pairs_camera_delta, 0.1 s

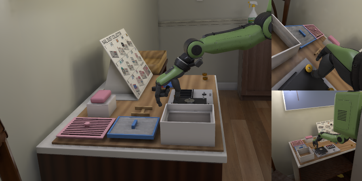R 119 45 1184, 6 95 30, -100 7 -5, 25, tips 15 19 125, 16 74 125, 6 43 74, -10 41 66. Base. Camera 1238, -6 -95 -30

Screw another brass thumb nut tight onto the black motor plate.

position x=+8 y=+3 z=-14 rotation rx=-0.1 ry=-1.9 rz=-0.6 grip=+1 thumb thumb_x=+0 thumb_y=+0 thumb_z=+0 index index_x=+0 index_y=+0 index_z=+0 middle middle_x=+0 middle_y=+0 middle_z=-1 ring ring_x=+0 ring_y=+0 ring_z=-1 | base forward=+0 left=+0 turn_left=+0.0
